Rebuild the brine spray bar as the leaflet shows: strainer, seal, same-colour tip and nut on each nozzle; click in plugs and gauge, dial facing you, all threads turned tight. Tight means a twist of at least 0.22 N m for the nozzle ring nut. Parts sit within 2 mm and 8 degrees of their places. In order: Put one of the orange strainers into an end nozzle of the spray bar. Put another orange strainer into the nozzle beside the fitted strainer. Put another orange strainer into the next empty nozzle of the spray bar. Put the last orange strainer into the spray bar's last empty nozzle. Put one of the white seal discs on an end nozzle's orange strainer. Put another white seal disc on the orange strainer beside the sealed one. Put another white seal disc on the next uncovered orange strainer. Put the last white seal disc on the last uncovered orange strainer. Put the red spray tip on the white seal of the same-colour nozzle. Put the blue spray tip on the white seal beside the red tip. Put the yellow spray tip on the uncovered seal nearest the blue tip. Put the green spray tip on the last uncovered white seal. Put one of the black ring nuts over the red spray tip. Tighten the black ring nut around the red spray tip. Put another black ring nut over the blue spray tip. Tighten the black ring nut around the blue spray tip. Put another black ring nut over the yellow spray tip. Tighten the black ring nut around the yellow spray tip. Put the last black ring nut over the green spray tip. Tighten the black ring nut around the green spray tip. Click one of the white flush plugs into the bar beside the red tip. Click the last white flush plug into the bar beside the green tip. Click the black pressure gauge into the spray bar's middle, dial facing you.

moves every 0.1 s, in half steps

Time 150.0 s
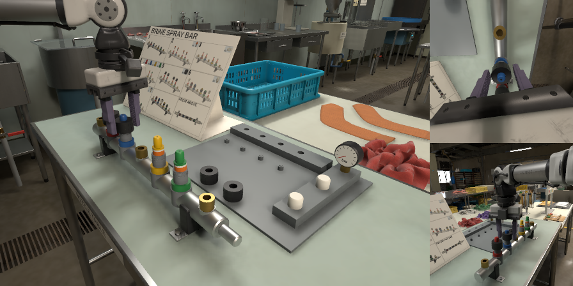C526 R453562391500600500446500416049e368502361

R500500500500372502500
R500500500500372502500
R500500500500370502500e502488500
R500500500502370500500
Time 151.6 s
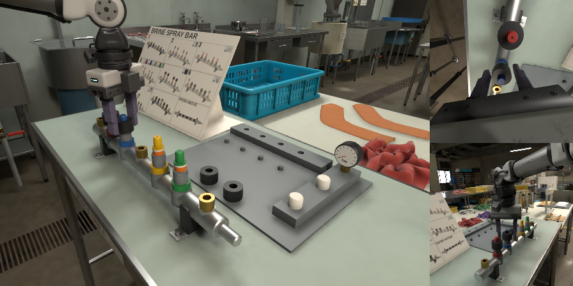C526 R453562391500600500543500590049e369488359

hold
hold
R502500500500500500475
hold
hold
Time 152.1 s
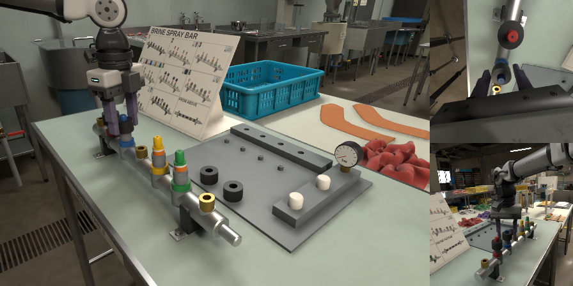C526 R453562391500600500543500590049e370488360

hold
hold
hold
R500500502500528500500
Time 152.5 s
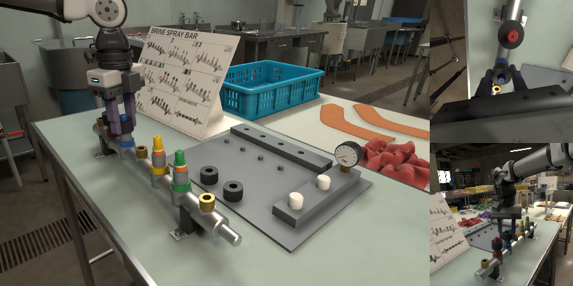C526 R453562391500600500543500590037e370488360

R500500502500574500500
R500500500500612500500
R500500500500626498500
R500500500500630498500e494528501
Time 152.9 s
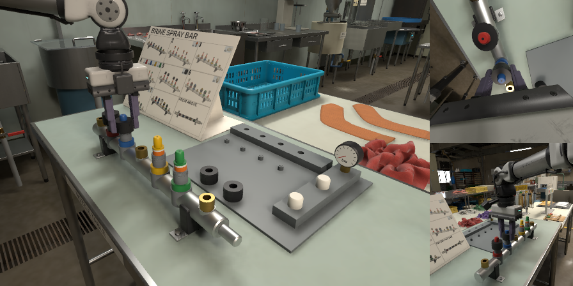C526 R453562391500600500589500545037e369490360

R500500500498630498500
R498500500498628498500
R498500500498628498500
R498500500498628498500
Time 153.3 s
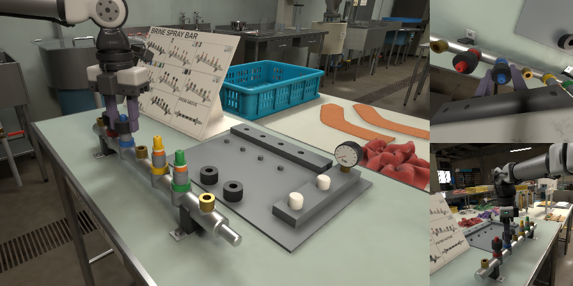C526 R453562391500600500595500469037e368495361

R498500500498628498500
R498500500498628498500
R498500500498628498500
R498500500498628498500e496524500
